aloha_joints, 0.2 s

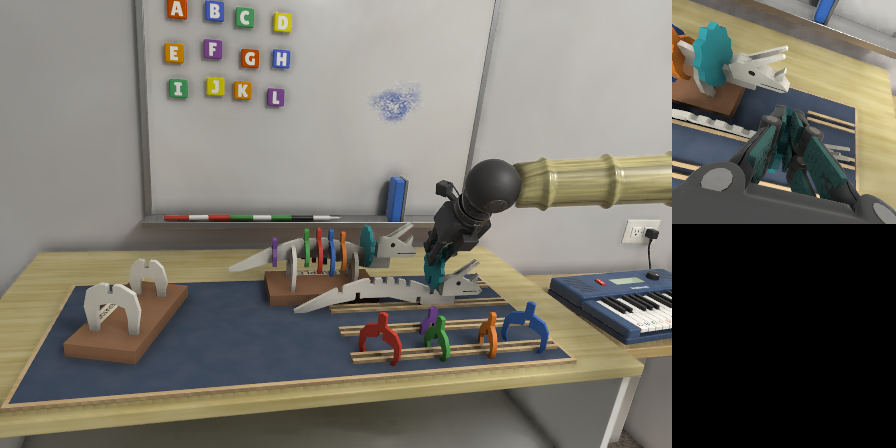R joints 111 58 66 111 58 68 79, 836 -346 134, 62 -19 -76, -30 -96 0, 8. Torso joints 500. Base. Camera 186 316 485, 79 -51 -33, -52 -85 8
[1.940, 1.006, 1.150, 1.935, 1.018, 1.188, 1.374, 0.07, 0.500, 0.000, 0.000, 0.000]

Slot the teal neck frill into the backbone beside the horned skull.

[1.940, 1.005, 1.146, 1.931, 1.013, 1.194, 1.377, 0.00, 0.500, 0.000, 0.000, 0.000]
